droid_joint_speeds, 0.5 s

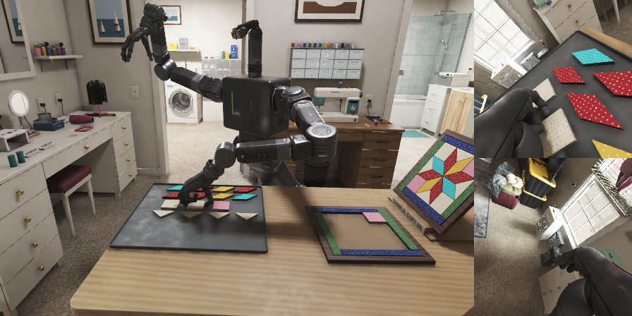R joints 133 69 -68 97 95 -115 29, 343 -394 474, 0 0 -100, 100 0 0, 96, tips 15 -12 123, 21 106 124, 4 106 125, -13 107 122, -28 104 102. L joints 71 50 -83 99 76 -46 -1, 499 154 9, 0 0 -100, -64 77 0, 38, tips 15 -10 114, 15 -83 115, 7 -44 74, -10 -40 66, -22 -39 59. Torso joints 293. Base. Camera 1059 851 514, -69 -63 -35, -67 74 1

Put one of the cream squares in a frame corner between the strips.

[0.00, 0.00, 0.00, 0.00, 0.00, 0.00, 0.00, 0.00, 0.000, 0.000, 0.000, 0.000, 0.000, 0.000, 0.000, 0.000, 0.000, 0.000, 0.000, 0.000, 0.000, 0.000, 0.000, 0.00, 0.00, 0.00, 0.00, 0.00, 0.00, 0.00, 0.69, 0.001, -0.011, -0.016, 0.002, 0.012, -0.014, 0.000, 0.000, 0.000, 0.000, 0.000, 0.000, 0.000, 0.000, 0.000, 0.000, 0.000, 0.000, 0.000]
